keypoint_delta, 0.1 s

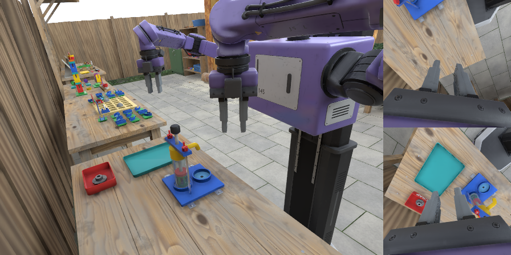R -169 207 867, 0 100 0, 98 0 -19, 30. L 76 207 453, 0 100 0, 99 0 -16, 30. Base. Camera 525, -4 41 91, 100 10 0

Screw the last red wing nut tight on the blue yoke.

done
